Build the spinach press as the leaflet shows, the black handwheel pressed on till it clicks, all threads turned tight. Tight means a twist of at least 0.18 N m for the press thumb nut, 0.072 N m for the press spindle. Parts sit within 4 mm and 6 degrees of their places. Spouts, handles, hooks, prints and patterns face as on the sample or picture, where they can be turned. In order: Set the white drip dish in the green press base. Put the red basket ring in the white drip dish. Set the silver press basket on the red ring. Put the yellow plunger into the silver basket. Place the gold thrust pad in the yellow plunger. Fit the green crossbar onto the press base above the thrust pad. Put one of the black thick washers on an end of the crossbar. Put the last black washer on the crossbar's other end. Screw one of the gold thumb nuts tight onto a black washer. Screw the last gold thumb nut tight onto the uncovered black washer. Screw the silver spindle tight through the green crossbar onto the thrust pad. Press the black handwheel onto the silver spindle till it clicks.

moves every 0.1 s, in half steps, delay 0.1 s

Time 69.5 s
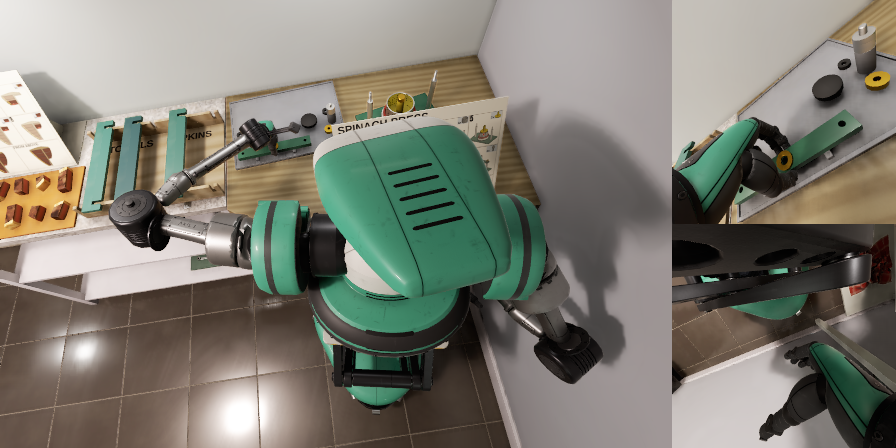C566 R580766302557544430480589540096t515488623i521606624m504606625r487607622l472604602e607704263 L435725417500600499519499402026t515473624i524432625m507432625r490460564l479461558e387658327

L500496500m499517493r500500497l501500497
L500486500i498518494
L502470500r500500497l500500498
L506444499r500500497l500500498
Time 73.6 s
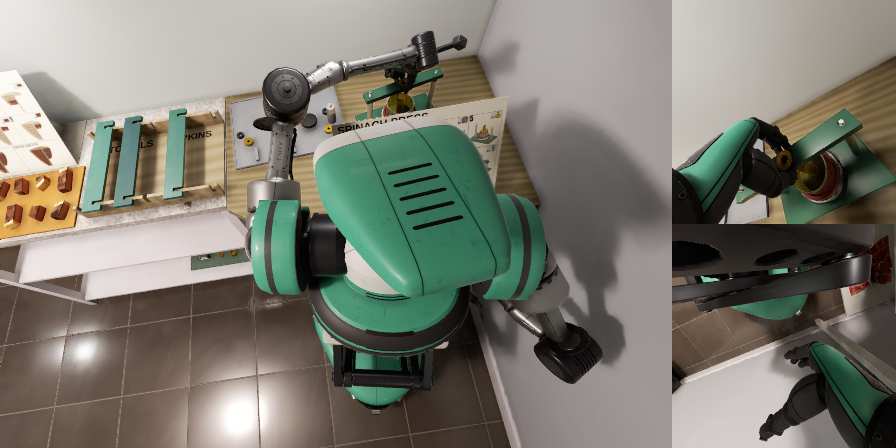C566 R580766302557544430480589540096t515488623i521606624m504606625r487607622l472604602e607704263 L534694442500600500533500406026t516473624i524432625m506432625r490457556l478458551e466635380

L498510500
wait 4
Lt503474491i498514496m499513495
L500498500t501491498i499505499m500505499
Lt500501500i500499500m500499500
Lt500501500
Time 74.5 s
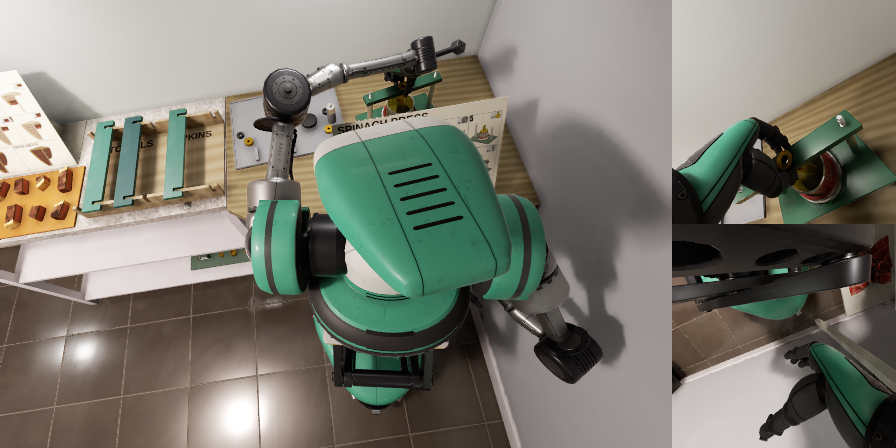C566 R580766302557544430480589540096t515488623i521606624m504606625r487607622l472604602e607704263 L534695442500600500533500406027t516474624i524432625m506432625r490457556l478458551e466636381

Lt500501500i500498500m500498500
L500498500t500501500i500498500m500498500
Lt500506500i500494500m500494500r500501501l500501501
L500496498t500507500i500494500r500501502l500500503
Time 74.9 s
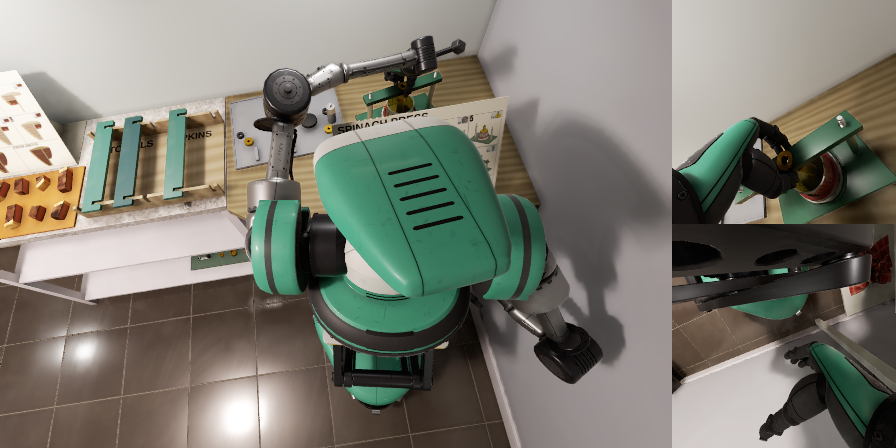C566 R580766302557544430480589540096t515488623i521606624m504606625r487607622l472604602e607704263 L534695442500600500533500406034t516477624i524429625m507428625r490457556l478458551e466636381

L500490498t500505500i500497500m500497500r500502506l501502505
L500482500t499501500r500501504l500501503
L500470500r500502506l501502505
L500462500r500501505
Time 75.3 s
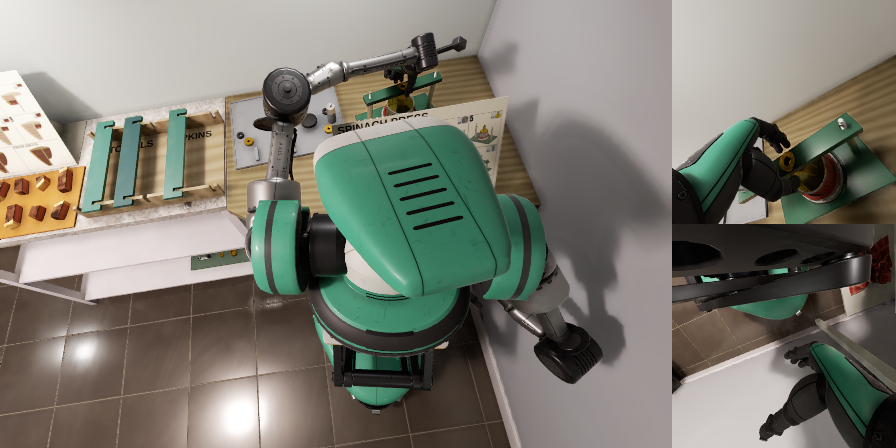C566 R580766302557544430480589540096t515488623i521606624m504606625r487607622l472604602e607704263 L534691442500600500533500406042t515482624i524425625m507425625r490459561l478460556e466635380

L498466500l501501503
L498476500l500500502
L500486500r500500501l500500501
hold
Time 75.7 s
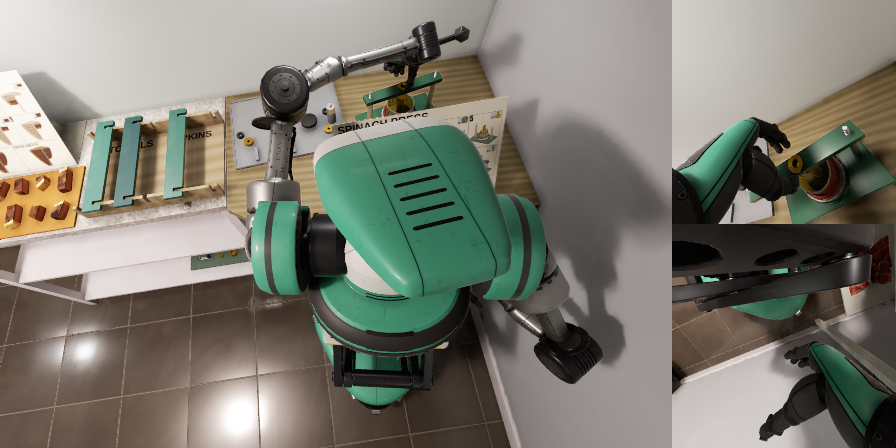C566 R580766302557544430480589540096t515488623i521606624m504606625r487607622l472604602e607704263 L534686442500600500533500406041t515482624i524425625m507425625r490460565l478461559e465633380

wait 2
Lt500501500i499498500
Lt500507501i498491502m499509497
Lt500518501i495480501m498523480
Lt500526499i493477499m499529460
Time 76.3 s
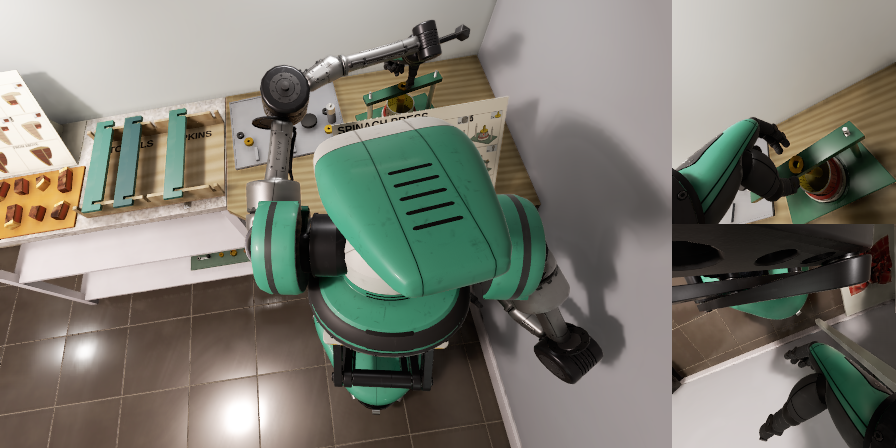C566 R580766302557544430480589540096t515488623i521606624m504606625r487607622l472604602e607704263 L534686442500600500533500406048t515488626i522416627m505436620r490460566l478461560e466633380

Lt500524498i494479497m501521455
Li496487497m501508471
Lm501502490
Lm500500496
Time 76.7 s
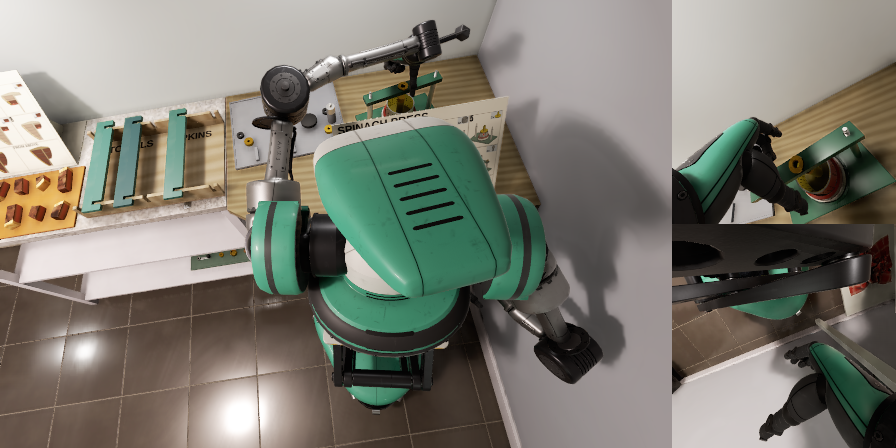C566 R580766302557544430480589540096t515488623i521606624m504606625r487607622l472604602e607704263 L534686442500600500533500406072t515512623i515394624m506457577r490460566l478461560e466633380

hold
L492502498t500490502i499505502
L480504497500502500500t500484502i499511502
L459508498t501485500i500511502e461490499
L437512497500504500500t500490495i500512498
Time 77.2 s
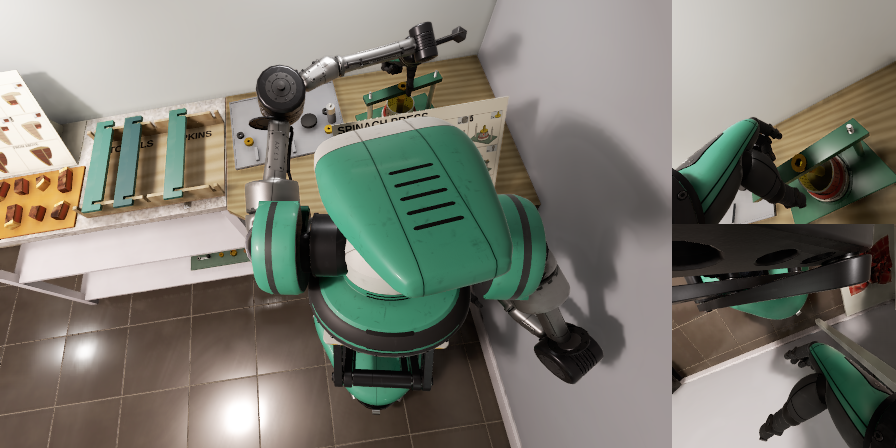C566 R580766302557544430480589540096t515488623i521606624m504606625r487607622l472604602e607704263 L530687442499600500532500405053t515498625i515404626m506456574r490460566l478461560e461632380

L417516496500506500500t500492489i500510492
L401520495500506500500t500489484i500511488
L392522495500506500500t501491486i501511484e394506481
L388522494500506500500t501490491i502511489e399506474
